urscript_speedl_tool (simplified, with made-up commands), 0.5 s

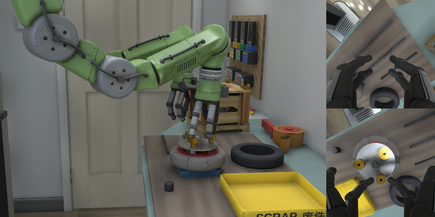R 123 314 1110, -6 100 2, 28 0 96, 126, tips 19 -99 131, 18 104 128, -18 25 147, -18 -24 147. L 71 322 1331, 0 100 0, 63 0 77, 39, tips 18 28 147, 18 -27 146, -18 -27 147, -18 27 146. Base. Camera 442, 0 22 98, 100 -1 0

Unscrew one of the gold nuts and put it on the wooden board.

right: speedl(in_tool([-0.011, 0.028, 0.006, -0.12, 0.01, 1.79]), a=5)
right: rq_move(0)
right: set_thumb([0.000, 0.000, 0.000])
right: set_index([0.000, 0.000, 0.000])
right: set_middle([0.000, 0.000, 0.000])
right: set_ring([0.000, 0.000, 0.000])
left: speedl(in_tool([0.000, 0.000, 0.000, 0.00, 0.00, 0.00]), a=5)
left: rq_move(176)
left: set_thumb([0.000, 0.000, 0.000])
left: set_index([0.000, 0.000, 0.000])
left: set_middle([0.000, 0.000, 0.000])
left: set_ring([0.000, 0.000, 0.000])
set_base([0.000, 0.000, 0.000])
